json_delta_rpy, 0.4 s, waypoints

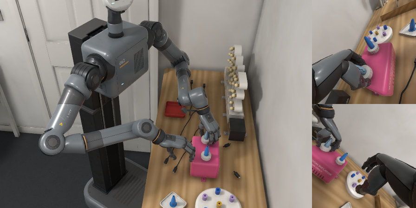R 484 -135 222, 33 7 -94, 81 49 32, 55, tips 17 11 124, 27 82 125, 6 83 125, -16 83 121. L 489 93 125, -2 0 -100, -95 31 2, 36, tips 16 -20 123, 26 -73 125, 6 -72 124, -14 -67 121. Base. Camera 890 -937 1284, -42 63 -66, 83 56 0

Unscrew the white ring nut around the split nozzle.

{"right": {"position": {"x": 0.1, "y": -0.9, "z": -0.2}, "thumb": {"thumb_x": 0.1, "thumb_y": -0.1, "thumb_z": 0.0}, "index": {"index_x": -0.1, "index_y": 0.2, "index_z": 0.0}, "middle": {"middle_x": 0.0, "middle_y": -0.7, "middle_z": 0.0}, "ring": {"ring_x": -0.4, "ring_y": 0.4, "ring_z": 0.0}}, "left": {"position": {"x": 0.1, "y": -2.0, "z": 0.2}, "rotation": {"roll": 0.5, "pitch": -0.3, "yaw": 50.8}, "grip": 0.22, "thumb": {"thumb_x": 4.7, "thumb_y": -24.9, "thumb_z": -5.9}, "index": {"index_x": -1.0, "index_y": 16.9, "index_z": -4.0}, "middle": {"middle_x": 0.0, "middle_y": 6.0, "middle_z": -2.0}, "ring": {"ring_x": -0.2, "ring_y": 0.1, "ring_z": 0.0}}}
